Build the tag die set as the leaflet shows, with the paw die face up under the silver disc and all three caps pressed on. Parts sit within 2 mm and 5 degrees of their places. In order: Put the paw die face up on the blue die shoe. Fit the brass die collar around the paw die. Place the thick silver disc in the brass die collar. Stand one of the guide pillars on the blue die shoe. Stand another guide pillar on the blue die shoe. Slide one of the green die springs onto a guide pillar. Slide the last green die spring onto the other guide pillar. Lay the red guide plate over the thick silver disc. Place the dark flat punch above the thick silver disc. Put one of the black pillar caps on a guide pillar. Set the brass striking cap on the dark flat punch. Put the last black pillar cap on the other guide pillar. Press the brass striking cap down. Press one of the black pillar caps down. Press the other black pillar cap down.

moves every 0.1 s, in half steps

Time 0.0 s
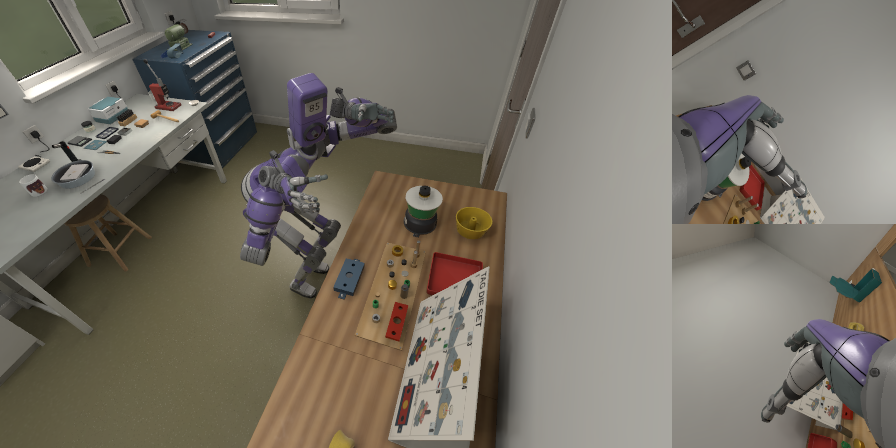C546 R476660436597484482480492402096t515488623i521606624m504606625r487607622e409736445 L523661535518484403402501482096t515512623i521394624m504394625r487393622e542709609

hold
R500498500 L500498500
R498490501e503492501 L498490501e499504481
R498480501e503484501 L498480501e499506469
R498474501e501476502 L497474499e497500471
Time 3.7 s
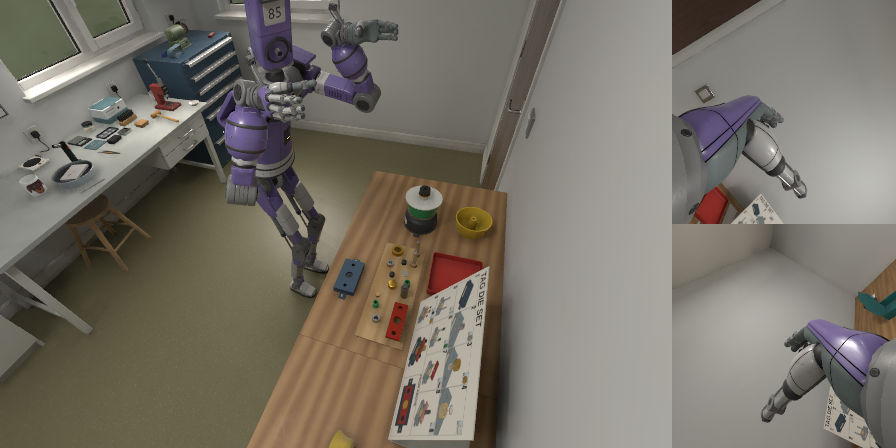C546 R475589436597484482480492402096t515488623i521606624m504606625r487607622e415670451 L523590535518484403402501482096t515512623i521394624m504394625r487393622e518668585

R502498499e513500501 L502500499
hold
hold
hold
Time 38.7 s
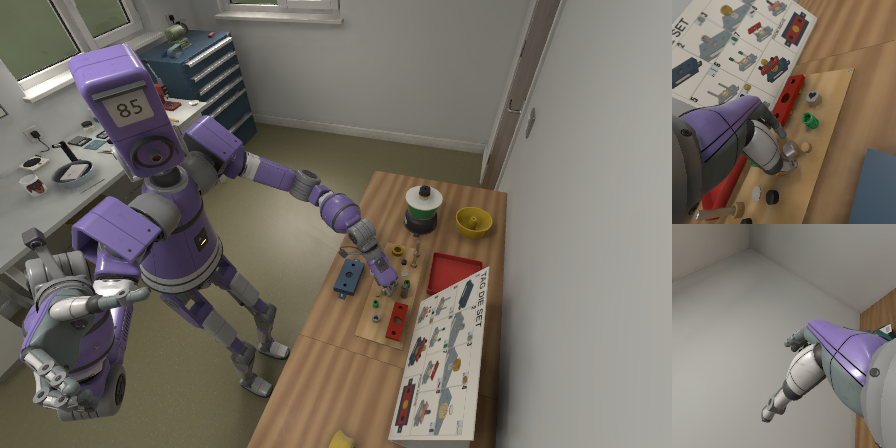C546 R430589293598484487485492401096t515488623i521606624m504606625r487607622e370670305 L522748407513599508447500584022t515479624i515427626m507456574r490460566e457694481

L500520500
L500512500
hold
hold
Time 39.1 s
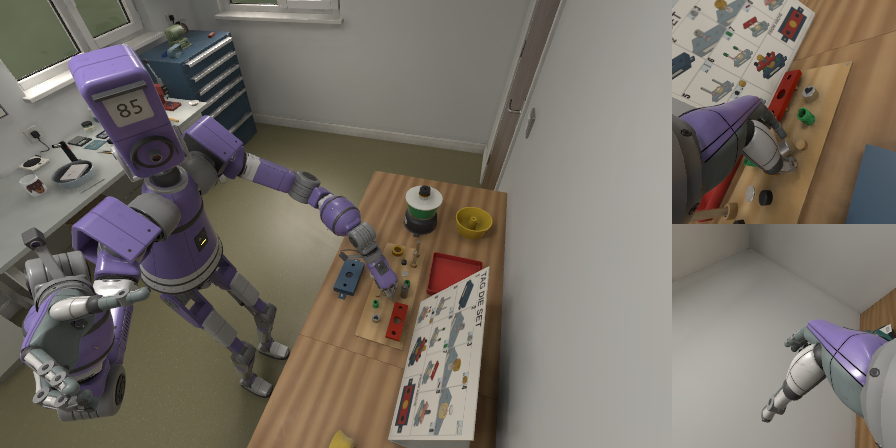C546 R430589293598484487485492401096t515488623i521606624m504606625r487607622e370670305 L522751407513599508447500585022t515479624i515427626m507456574r490460566e457695480

Lt500497500i500503500
Lt500495500i500506500
Lt500495500
Lt500495500i500506500
Lt500496500i500506500
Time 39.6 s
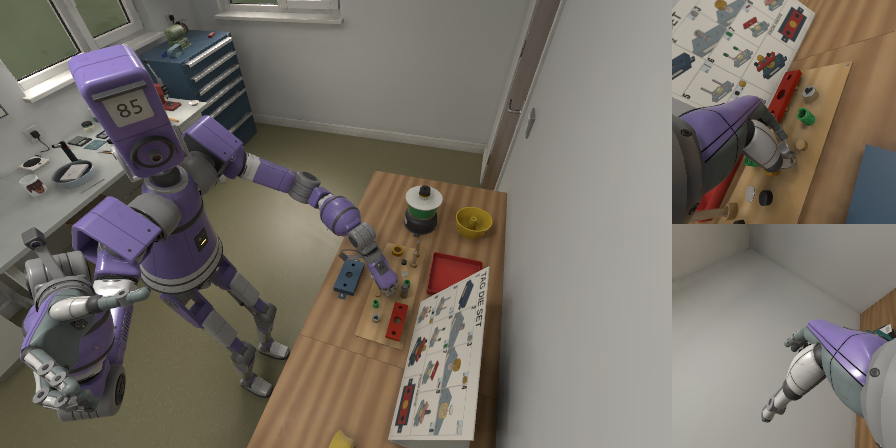C546 R430589293598484487485492401096t515488623i521606624m504606625r487607622e370670305 L522751407513599508447500585013t515473625i515433626m507456574r490460566e457695480

Lt500496500i500506500
Lt500498499i500503499
Lt500494498i500506498m500500499r500500499
Lt501489497i502510497m500500497r500500497
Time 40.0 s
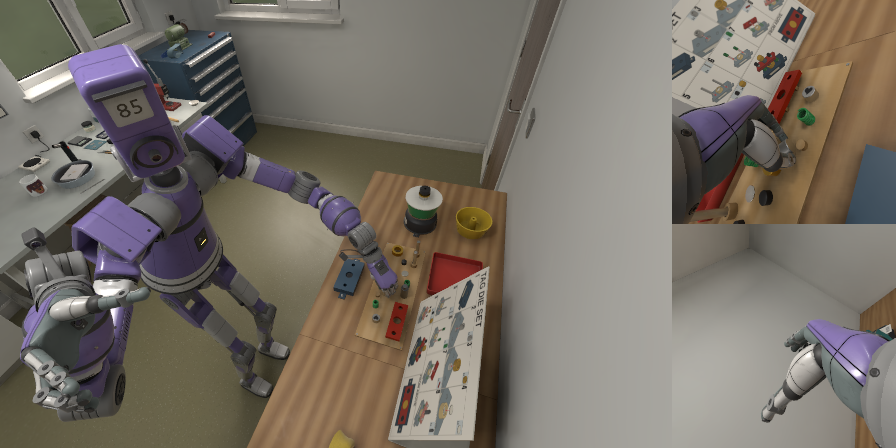C546 R430589293598484487485492401096t515488623i521606624m504606625r487607622e370670305 L522751407513599508447500585011t515472624i515436626m507456574r490460566e457695480

hold
L500496500500498500500m500500497r500500497
L500480500i501510497m500500497r500500497
L501462502500494500500m500500497
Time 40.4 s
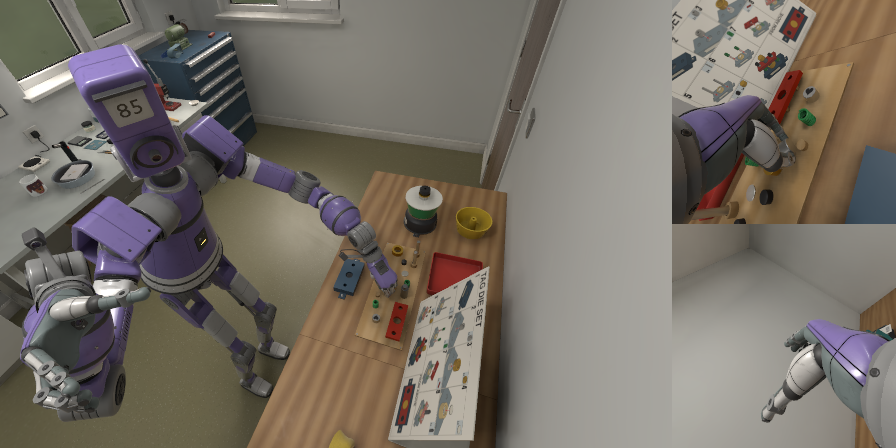C546 R430589293598484487485492401096t515488623i521606624m504606625r487607622e370670305 L522749407513599509446500584010t515471624i516436626m507456570r490460562e457694481

L502458511500482500500m500500497r500500497e506486515
L503468519500472500500e502490518
L505480525500466500500m500500497r500499497
L505492528500462500500
